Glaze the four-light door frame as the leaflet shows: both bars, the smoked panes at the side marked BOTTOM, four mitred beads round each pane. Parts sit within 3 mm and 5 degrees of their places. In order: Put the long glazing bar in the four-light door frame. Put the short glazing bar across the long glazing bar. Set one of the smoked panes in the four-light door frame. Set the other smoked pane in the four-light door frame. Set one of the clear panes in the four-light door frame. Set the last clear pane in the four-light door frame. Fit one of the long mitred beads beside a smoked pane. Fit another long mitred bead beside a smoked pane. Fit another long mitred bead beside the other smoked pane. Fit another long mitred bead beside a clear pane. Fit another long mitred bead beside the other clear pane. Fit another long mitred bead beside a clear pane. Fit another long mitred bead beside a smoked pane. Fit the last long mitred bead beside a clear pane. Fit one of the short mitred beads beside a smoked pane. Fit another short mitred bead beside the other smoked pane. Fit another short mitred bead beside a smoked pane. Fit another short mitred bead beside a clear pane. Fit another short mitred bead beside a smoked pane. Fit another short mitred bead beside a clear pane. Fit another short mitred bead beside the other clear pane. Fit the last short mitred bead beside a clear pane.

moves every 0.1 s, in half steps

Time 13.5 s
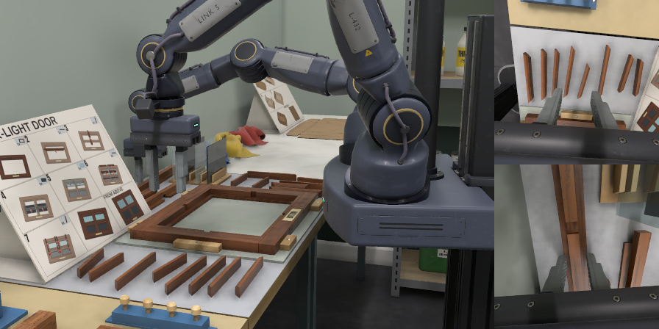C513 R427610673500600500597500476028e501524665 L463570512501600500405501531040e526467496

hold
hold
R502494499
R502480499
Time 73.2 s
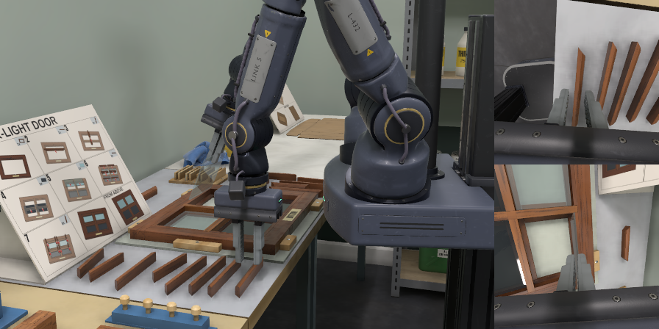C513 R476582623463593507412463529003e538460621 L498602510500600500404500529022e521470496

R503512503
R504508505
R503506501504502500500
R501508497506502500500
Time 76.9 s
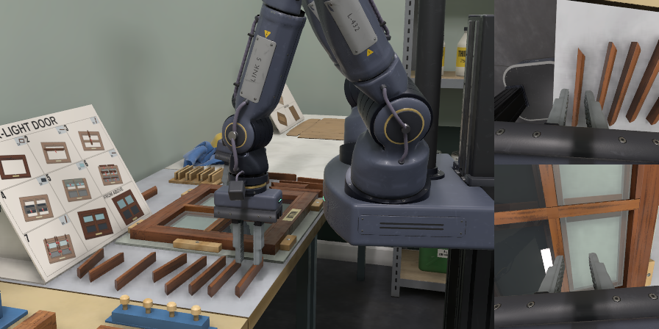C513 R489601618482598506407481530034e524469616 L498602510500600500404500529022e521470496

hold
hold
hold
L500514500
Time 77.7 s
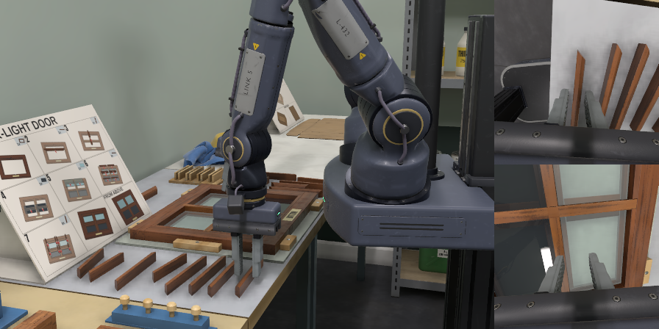C513 R489600618482598506407481530034e525469617 L498609509500600500404500528022e513474499

L501506502
hold
hold
hold
R503496501500500500485 L503496501
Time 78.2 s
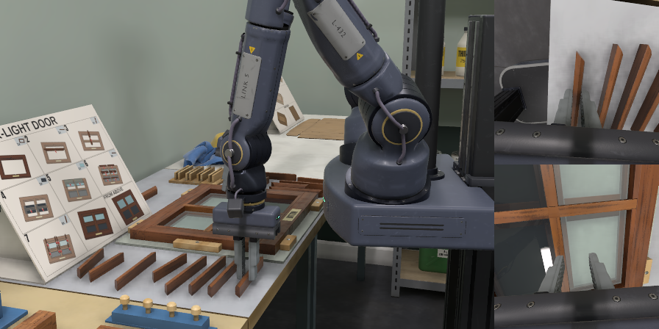C513 R489600618482598506407481530034e525469616 L497610510500600500404500528011e512475500

R503482503 L503482501
R512470508500498500500 L503462501
R539472535501484497500 L504434509
R564482563500468496500 L508418527
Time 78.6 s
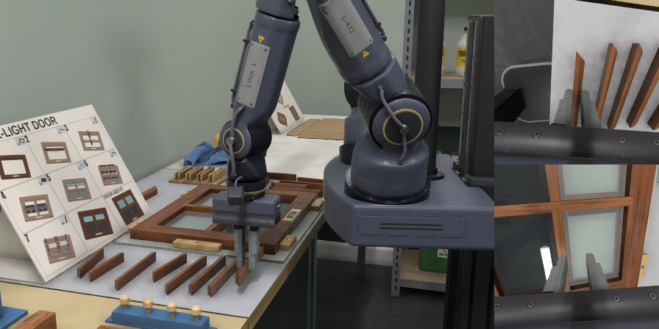C513 R492596620482598506405481526019e530465621 L497603510500600500404500528011e520470497

R576492576502450495500 L518438570
R572500573503436492500 L528474613
R568502568505430490500 L532496635
R568502566505430490500 L533502637498502501500
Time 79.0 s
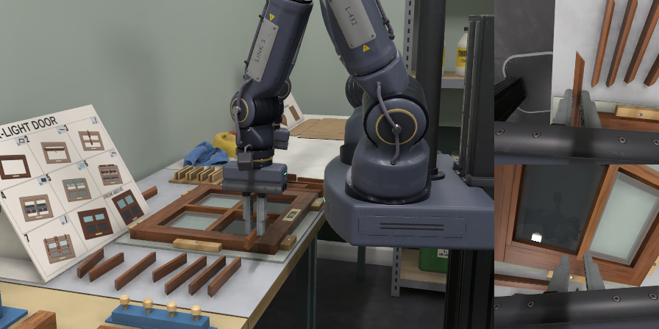C513 R506595635486599501402486485019e538463641 L502595530500600499404500528011e524465506

R572500565505428492500 L535504639498502501500
R572500567505426492500 L536504640498502501500
R570500566505428492500 L533504637
R570502568505428490500 L533504637498500501500
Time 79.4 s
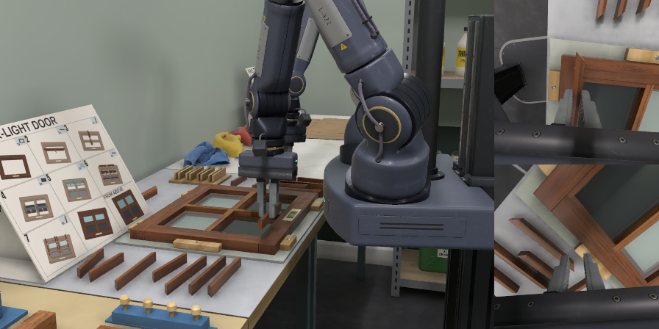C513 R520595649492600499422493438019e550463657 L509596558499600497404500530011e519466529

R571502569505428490500 L532502635
R572502571505432490500 L533502637498502501500
R574508571503446492500 L533504637
R566518563504462494500 L532504631500502500500
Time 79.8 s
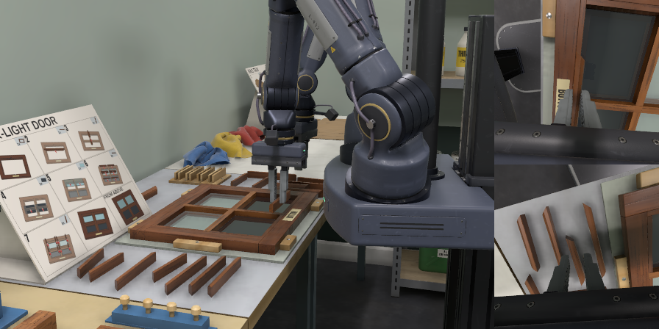C513 R535597663498600499457498410019e561464664 L515596587499600495405500530011e519470551

R543528541503480497500 L529504617
R522532518 L525508600
R505520502 L515516563
R501506497 L509520529
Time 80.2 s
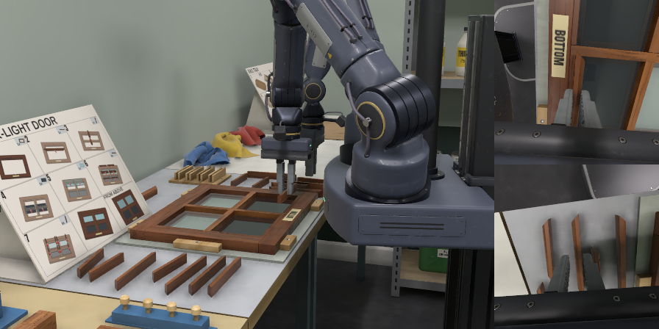C513 R541602669500600500465500406019e557467669 L520598607499600494405501531011e521476565

L503514507
L503506501
hold
hold
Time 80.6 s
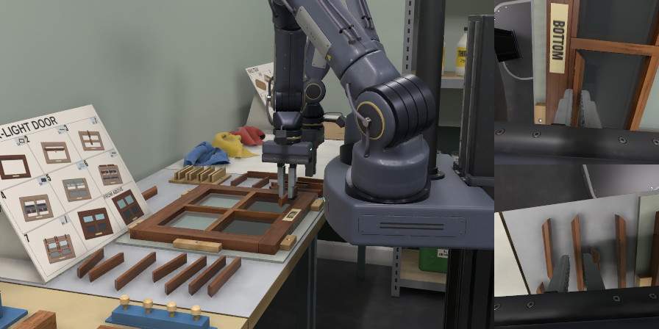C513 R541602669500600500465500406019e556467668 L521601609499600495405500531011e521478567

hold
hold
L500498496
R500500496
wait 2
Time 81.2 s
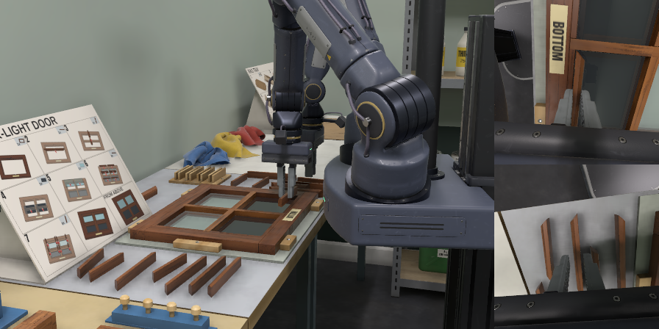C513 R540603669500600500465500406019e556467668 L520601608499600495405500531011e521477566

hold
R504512499 L501504497
R502526499 L501510497499500503500
R499534498 L502512499
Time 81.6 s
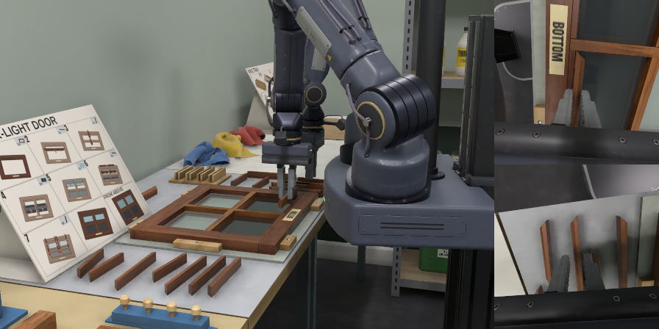C513 R541605669500600500465500406019e551469669 L520602608498600495405500531011e521478567

R499532498 L503508501
R501518497 L504508499504500499500
L503510497507500497500
L503510497507500497500
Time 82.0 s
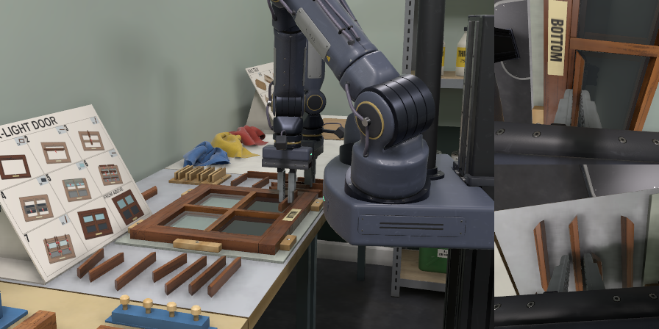C513 R540610669500600500465500406019e541473668 L521604608499600497405500531011e520479568

L503510497506502498500
L503506497
L503502497503500501500
hold
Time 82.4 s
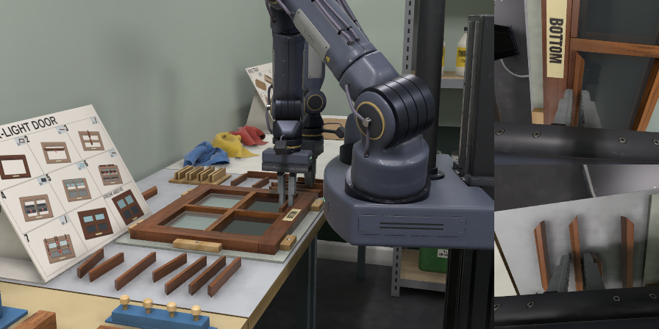C513 R540610669500600500465500406019e541473668 L521605608499600500405500531011e520479568

hold
R502500499501500502481 L502500499499500498510
L502500499499500498506
R501500497500500500500
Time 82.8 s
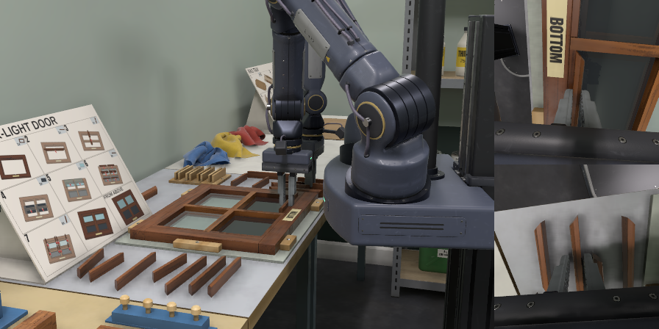C513 R540610669499600500465500406019e540473668 L521605608500600500405500531011e519480568

R501498497
hold
hold
R501498497 L501498497
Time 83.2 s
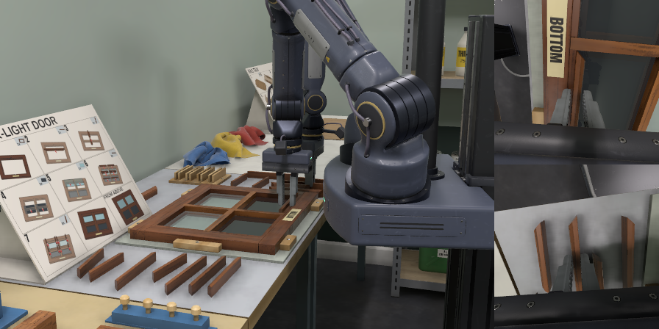C513 R540610669500600500465500406011e541473668 L521605608500600500405500531017e519480568

R501486497 L501484497
R501470497 L500464496501500502505
R498442494 L495450476
R492420486500502500500 L485448448
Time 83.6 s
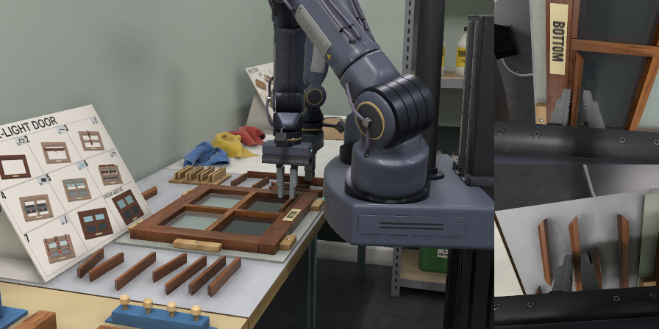C513 R540604669500600500465500406011e554468669 L521599607499600500405499531017e520475563

R474432459500516500500 L471464413
R450464429497536499500 L460484383
R438492421497554499500 L455500369
R441502424496566500500 L454502366
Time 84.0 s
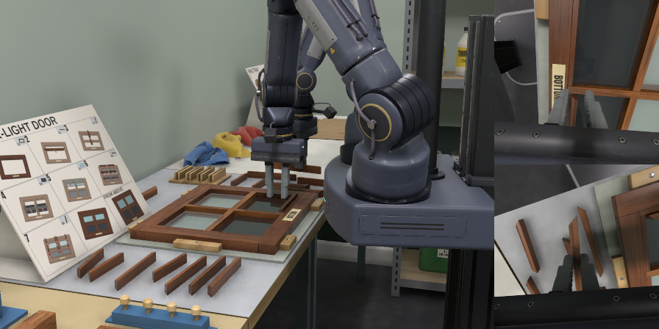C513 R531595658500600500445500417011e559463662 L513595586499600500405499531022e518469545

R448504430496568501500 L456502367
R450504429496568501500 L456500365500502500500
R450502429497570499500 L456500365
R450502431497568499500 L456500367
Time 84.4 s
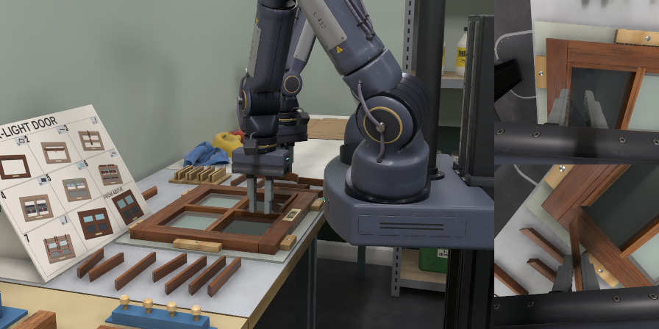C513 R520596643500600498412499452011e546464657 L503595558500600501405499532022e516467524

R449502434497568499500 L456500367
R449502432496570501500 L456500365
R449502432496570501500 L454500368
R447502432497568499500e453508449 L454502368
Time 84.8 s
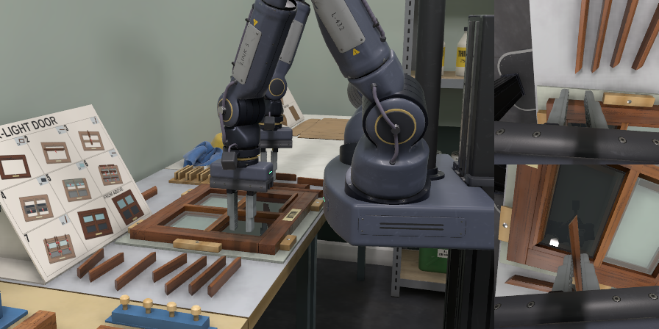C513 R509596630499600496400499500011e536465647 L494596531500600501405499532022e520468504

R447504432497556499500e456512450 L461508384
R447508432498542501500e457514448 L468516403
R462514450498524501500 L481528439
R479520474498510501500 L492534473
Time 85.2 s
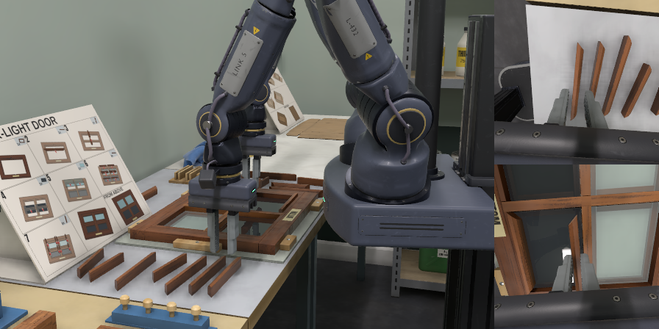C513 R499598617499600496405500530011e527468637 L487599511500600501405500532022e520472493

R493518492 L499524496
L501508502
R503500501
hold
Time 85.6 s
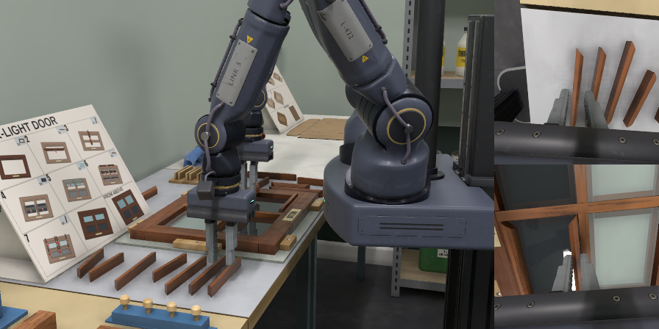C513 R498600615498600495405500531011e524470635 L486602510499600500405499532022e517474493

hold
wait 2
L501500504
R503498503
hold
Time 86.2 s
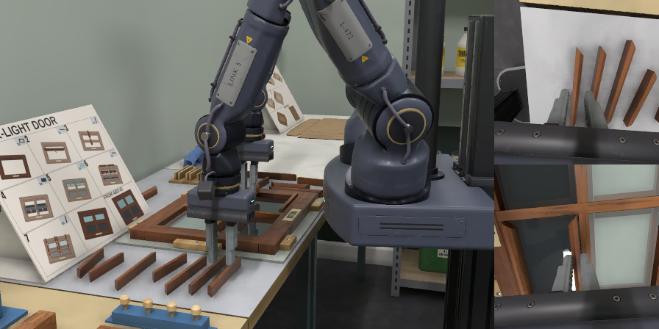C513 R498600616498600495405500531011e524469635 L486603511499600500405499532022e517474494

L503498501
hold
R500502500 L503502501
R499508498 L502516499
R500512500 L501528497
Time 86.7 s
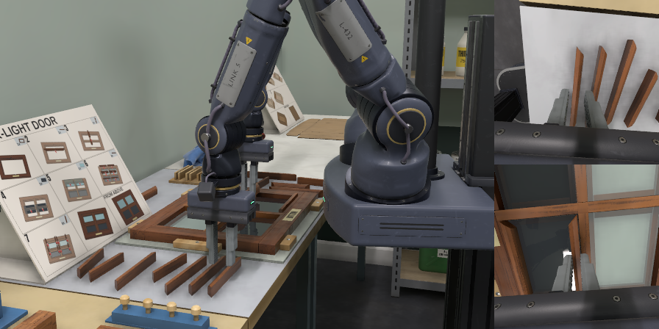C513 R498601616498600495405500531011e524470635 L486604511499600500405499532022e516474494

R501510502 L501534497
R503508503502500499500 L501528497499500498500
R503508501506500498500 L502516499
R500510500507500497500
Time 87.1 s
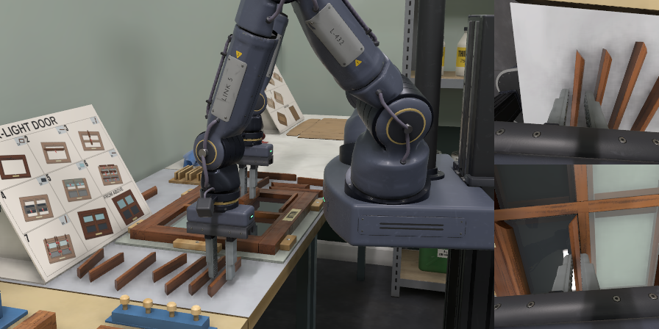C513 R498603616499600496405500531011e522471633 L486610510500600500405501532022e511478495

R500512500507500497500
R500510500
R500504500502500499500
hold
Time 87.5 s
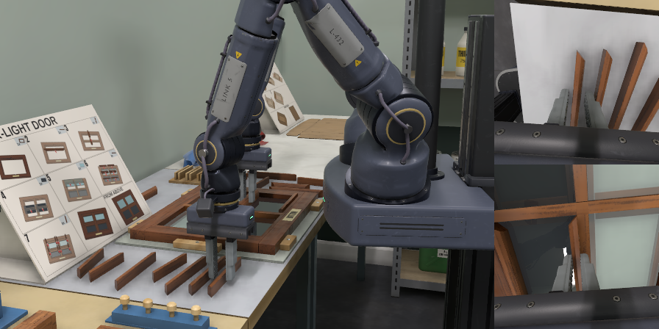C513 R497605616501600500405501531011e519473629 L486610510500600500405500532022e511478495

R503500501
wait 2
R503498501500500500510 L501498502501500502478
R503498501500500500506
hold
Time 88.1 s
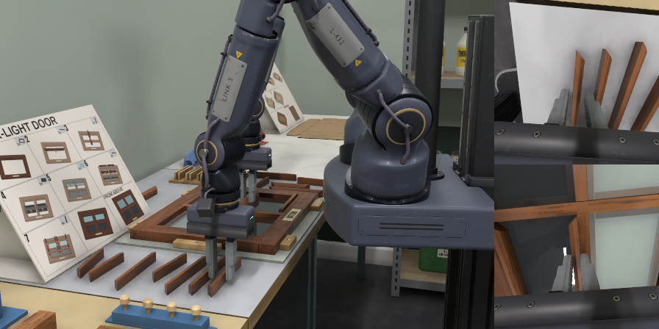C513 R498605616501600500405501531018e519473629 L486610510500600500405500532021e511478495

hold
hold
hold
R500492500 L502492499
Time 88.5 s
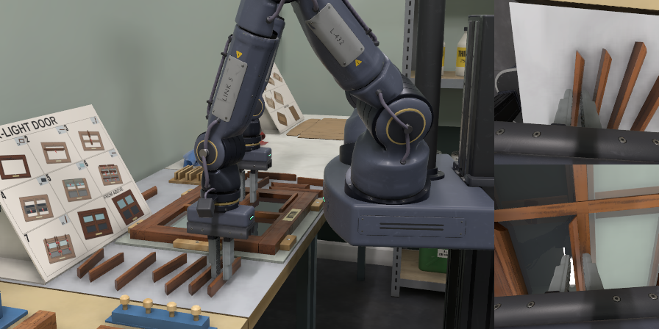C513 R498605616501600500405501531017e519473629 L486610510500600500405500532011e511478495

R502474499 L502476499
R509458507500496500505 L505452507
R527450526500486500500 L510424520
R542456544500470500500 L520420548
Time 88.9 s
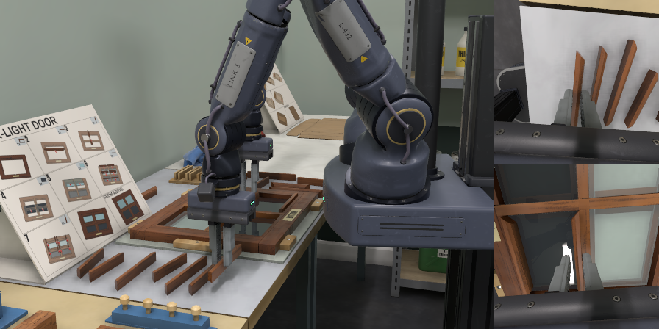C513 R499598618501600500404501528017e526468633 L487601511499600500405499532011e518472494

R551474551500450500500 L533450592497500499500
R549492552500432500500 L545488626496500500500
R547502551500424500500 L551506641496500500500
R546502549500424500500 L553506640496500501500e470492614
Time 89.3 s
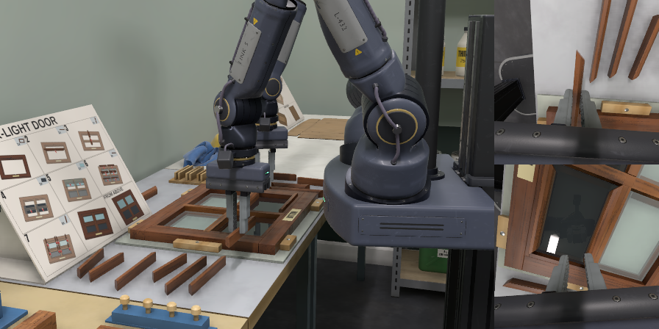C513 R509595628500600500401500485022e535465644 L494595534499600497405500532011e519468507

R550500547500426500500 L555504640496498501500
R547500546500426500500 L552504632
R547500546500424500500 L546508622498498501500
R547500546500424500500 L537512597
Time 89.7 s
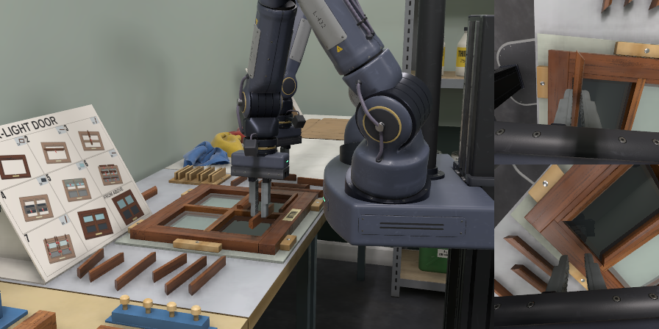C513 R518596638500600500423500437022e542464653 L505597561498600495405500531011e516468531

R547500546500426500500 L523520562
R547504546500430500500 L511520528
R553510550502438499500 L503514507
R551520549502454499500
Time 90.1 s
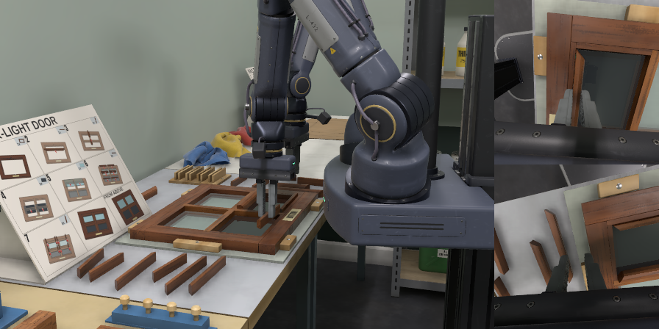C513 R528597648500600500462500408022e550464660 L508600569499600495405500531011e514470541

R534532532501474502500e477518517
R515532511500492500500
R504518500
hold
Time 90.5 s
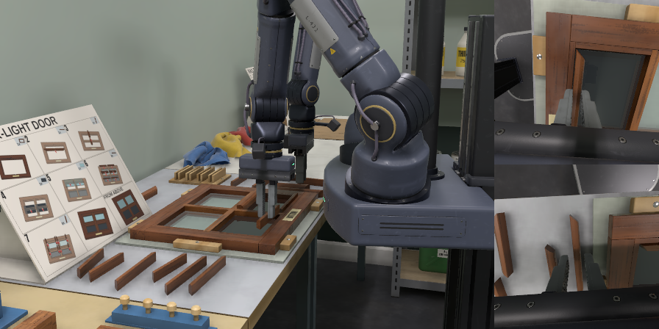C513 R533603652500600499473500404022e545467662 L508600569499600495405500531011e514470541

hold
hold
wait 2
R500498496 L502500495
hold
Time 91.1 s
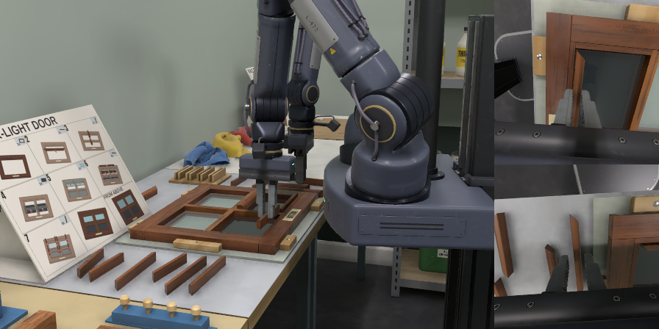C513 R533602652500600500472500404022e545467662 L508600569499600495405500531011e514470541

hold
hold
R502514499 L500504500
R502526499e448522498 L501510502
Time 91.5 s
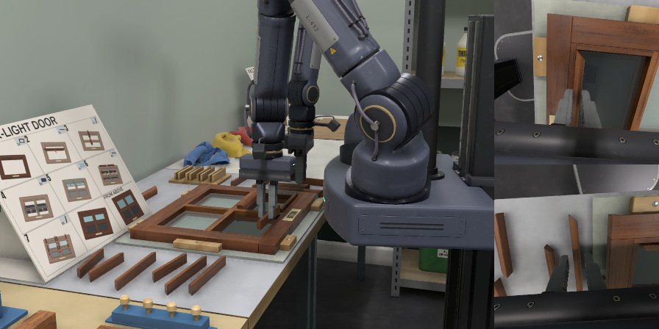C513 R533603652500600500472500404022e543467661 L508601569498600495405500531011e514470541

R501534497e456536525 L501512502
R501532497e482540549 L503508503
R502522499e491530540 L504508500504500500500
L504510499508500499500
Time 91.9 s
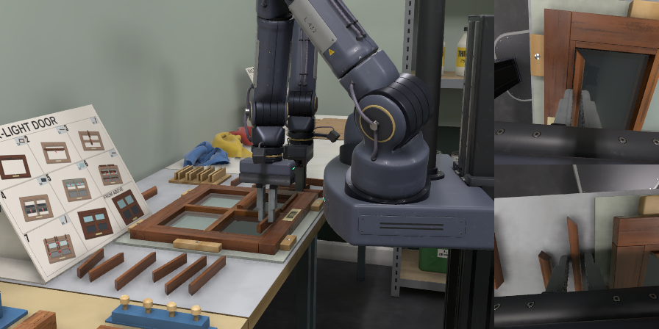C513 R533610652500600500472500404022e537474668 L508603570498600496405500531011e513472544

L503512497507500497500
L503512497506502498500
hold
L503502497
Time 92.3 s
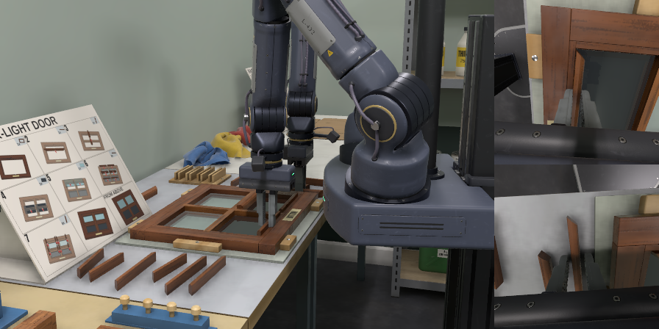C513 R532610652500600500472500404022e537475668 L508605570500600500405500532011e511473543

hold
hold
R501500497500500500478 L504498499500500500510
L504498499500500500506
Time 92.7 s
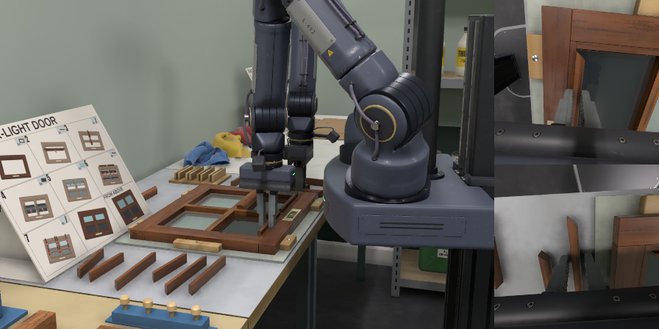C513 R532610652500600500472500404022e537475668 L508605569499600500405500531011e512473543

hold
R502498499
hold
hold
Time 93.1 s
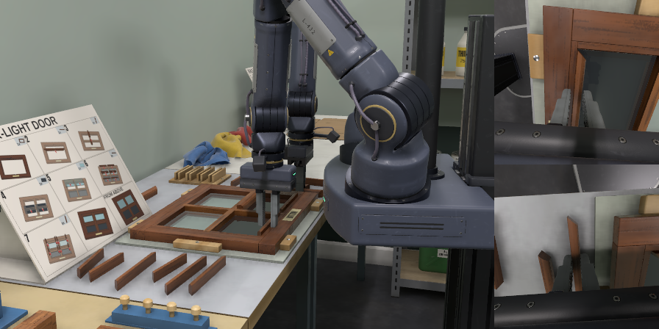C513 R532610652500600500472500404011e537474668 L508605569500600500405500531017e512473544

R502492499 L499492498
R504478499 L499474498
R499466498503500501500e516460445 L498462494500500500505
R496462495e534464466 L496468484
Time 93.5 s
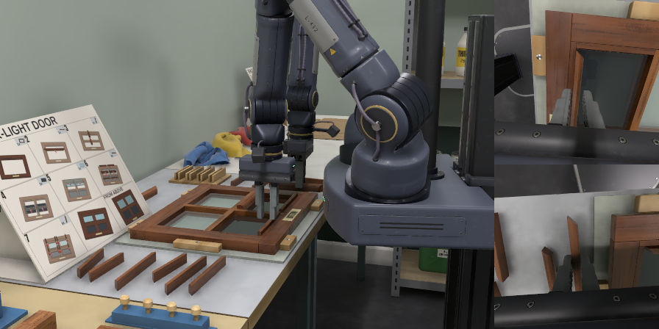C513 R532605652499600501472501404011e538470661 L508600569500600500405500531017e513470538

R495464493500500500500 L492478478
R498466494 L489482476
R498466494 L489482476
R498466494 L491482476
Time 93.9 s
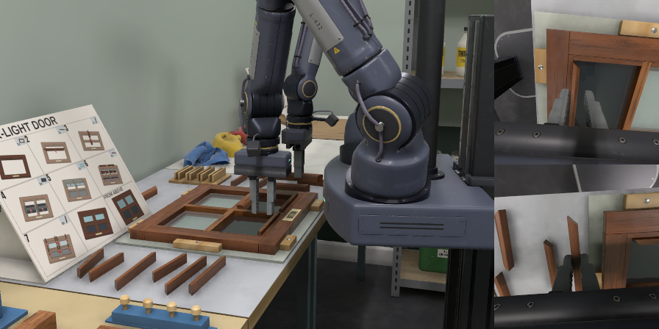C513 R531598651500600500472500404011e550465661 L505596564500600500405500531022e515468530

R485472484500510500500 L479486456
R461482465498534501500 L457492416500502500500
R445492450497554499500 L440500381500504500500
R445498450497564499500 L435502368
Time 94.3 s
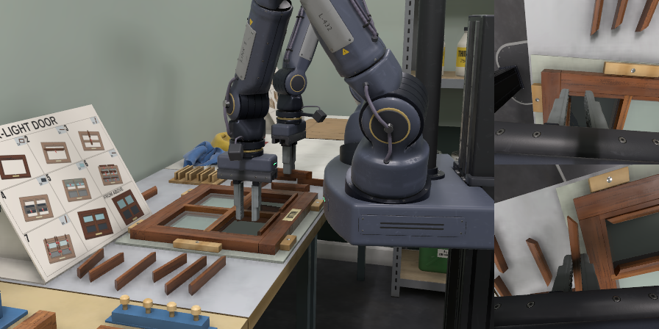C513 R523595644500600499448500415011e550464659 L496595546500600500406500533022e515468516

R449502455497568499500 L435502366500504500500
R453502460498568501500 L436502370
R453502460498568501500 L439506378498504501500
R453502460497568499500 L446512390
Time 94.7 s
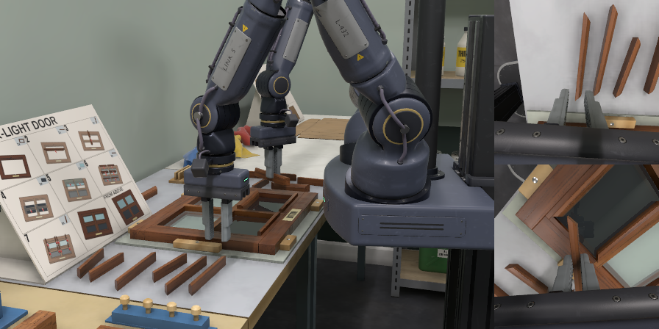C513 R512595635500600498414499450011e541465653 L483596520500600500406500535022e518471498

R453502460497568499500 L461522420
R453502460497568499500e463508471 L479532456
R455502459498566501500 L493530488
R453502460496568501500 L500516500
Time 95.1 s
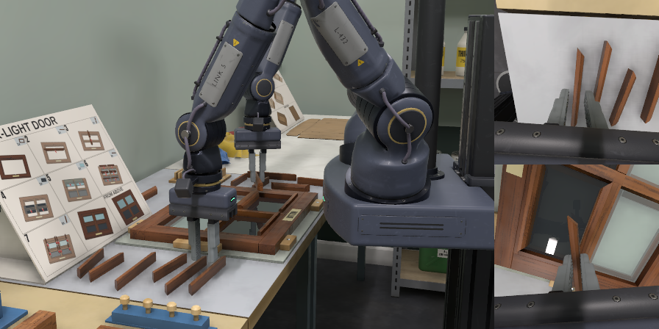C513 R504596628500600497401500490011e533466646 L479602512501600500406501535022e514476493

R450504459496564501500
R444506455498556501500
R450512459500542500500
R469518473500520500500
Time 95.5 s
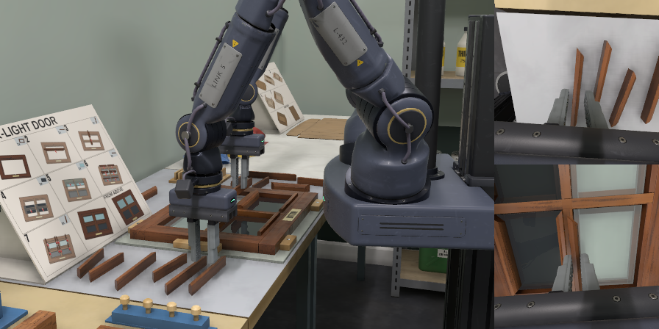C513 R492598619498600496405500531011e525469637 L478603512500600500407500535022e514476493

R487520488
R499512496498500501500
hold
hold
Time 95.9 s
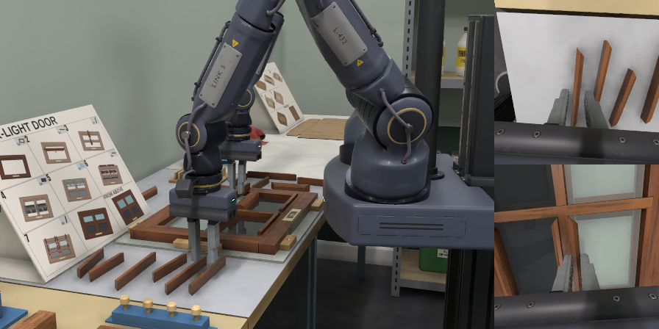C513 R491601618498600495405500531011e522471635 L479602512500600500407500535022e514476493

hold
hold
hold
R501498504
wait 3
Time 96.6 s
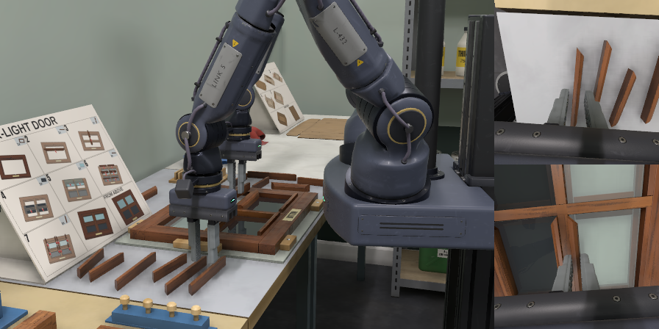C513 R491600618498600495405500531011e522471636 L478602512500600500406500535022e514476493

R502504499501500502500 L501512502
R502510499 L500526500
R503512501 L499534498
R503510503 L499532498
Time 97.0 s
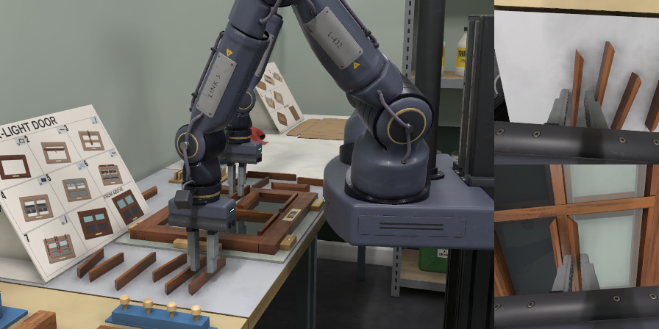C513 R491602618498600495405499531011e521472635 L478608512500600500406500535022e510479494

R505508502504500500500 L502520499
R504510500508500499500
R504512499508500499500
R502512499506500498500 L503498501
